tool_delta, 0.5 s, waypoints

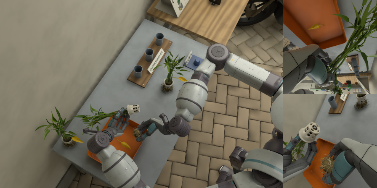R 12 1424 458, -81 43 -39, -1 66 75, 67, tips 21 14 154, 30 102 155, 6 101 154. L -73 1368 558, 40 -2 92, -33 -94 12, 20, tips 22 -36 153, 34 -78 154, 9 -76 154. Base. Camera 1598, 1 90 44, 100 -2 0

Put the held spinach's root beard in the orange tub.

R477520619492485495485t502529496i499481498m501491499 L500500500500500500485t504470490i497517494m499513494 B500500500
